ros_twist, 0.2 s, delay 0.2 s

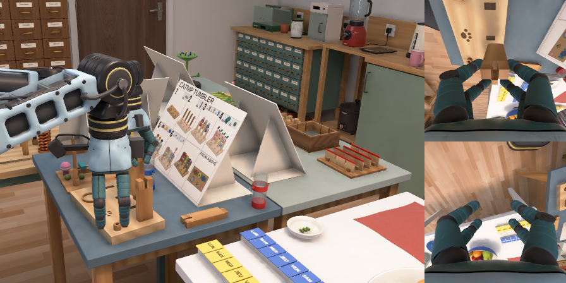R 471 -340 271, 0 0 -100, 0 100 0, 50, tips 19 -33 131, 19 33 131, -19 33 131, -19 -33 131. L 544 93 170, 9 -17 -98, 91 40 2, 35, tips 18 25 131, 19 -26 131, -19 -16 129, -19 17 130. Base. Camera 467 -1042 661, 22 91 -36, 97 -22 4

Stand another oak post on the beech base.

right_twist: {linear: {x: 0.000, y: 0.000, z: 0.000}, angular: {x: 0.00, y: 0.00, z: 0.00}}
right_gripper: {position: 0.050}
right_thumb: {thumb_x: 0.000, thumb_y: 0.000, thumb_z: 0.000}
right_index: {index_x: 0.000, index_y: 0.000, index_z: 0.000}
right_middle: {middle_x: 0.000, middle_y: 0.000, middle_z: 0.000}
right_ring: {ring_x: 0.000, ring_y: 0.000, ring_z: 0.000}
left_twist: {linear: {x: -0.001, y: 0.002, z: 0.000}, angular: {x: 0.00, y: 0.00, z: 0.00}}
left_gripper: {position: 0.020}
left_thumb: {thumb_x: 0.000, thumb_y: 0.000, thumb_z: 0.000}
left_index: {index_x: 0.000, index_y: 0.000, index_z: 0.000}
left_middle: {middle_x: 0.000, middle_y: 0.000, middle_z: 0.000}
left_ring: {ring_x: 0.000, ring_y: 0.000, ring_z: 0.000}
cmd_vel: {linear: {x: 0.000, y: 0.000}, angular: {z: 0.00}}
